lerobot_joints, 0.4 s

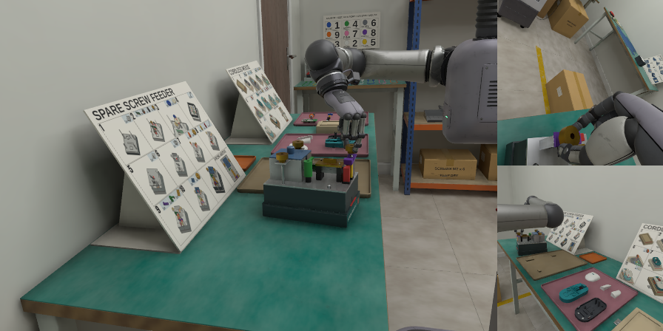R joints 93 12 97 99 -62 -69 -42, 327 167 142, 0 0 -100, -58 81 0, 11, tips 13 22 104, 13 53 105, 6 38 53, -8 36 47. Torso joints 689. Base. Camera 299 1001 369, 27 -91 -30, -96 -27 -6
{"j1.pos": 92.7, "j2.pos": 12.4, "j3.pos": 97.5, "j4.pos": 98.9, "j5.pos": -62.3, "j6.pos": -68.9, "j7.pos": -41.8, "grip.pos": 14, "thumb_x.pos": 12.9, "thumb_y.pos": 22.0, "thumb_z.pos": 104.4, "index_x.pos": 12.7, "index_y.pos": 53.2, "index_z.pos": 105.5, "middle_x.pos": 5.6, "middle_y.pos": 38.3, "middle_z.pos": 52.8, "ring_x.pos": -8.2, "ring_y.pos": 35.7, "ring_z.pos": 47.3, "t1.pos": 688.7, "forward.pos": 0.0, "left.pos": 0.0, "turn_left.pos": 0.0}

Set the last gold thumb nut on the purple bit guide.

{"j1.pos": 92.4, "j2.pos": 12.4, "j3.pos": 97.0, "j4.pos": 99.0, "j5.pos": -62.7, "j6.pos": -68.5, "j7.pos": -41.9, "grip.pos": 0, "thumb_x.pos": 13.7, "thumb_y.pos": 30.8, "thumb_z.pos": 102.4, "index_x.pos": 13.8, "index_y.pos": 44.5, "index_z.pos": 103.2, "middle_x.pos": 5.6, "middle_y.pos": 38.3, "middle_z.pos": 52.7, "ring_x.pos": -8.2, "ring_y.pos": 35.7, "ring_z.pos": 47.3, "t1.pos": 688.7, "forward.pos": -0.1, "left.pos": 0.0, "turn_left.pos": 0.0}
